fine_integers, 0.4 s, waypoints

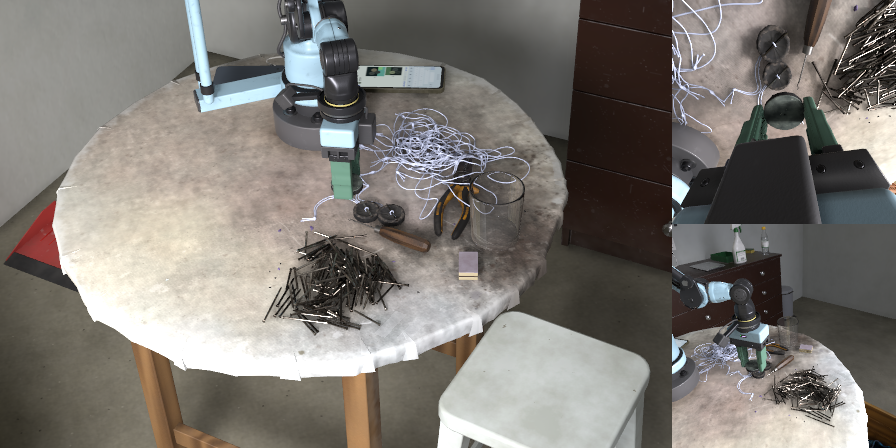R 256 -25 70, 0 0 -100, 89 -46 0, 46. Camera 1558 -351 1091, -75 18 -64, 28 96 -6
25588,-2469,6975,26783,16386,-45,4589

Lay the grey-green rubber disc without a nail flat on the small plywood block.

38965,7012,8081,21959,22440,42,3590
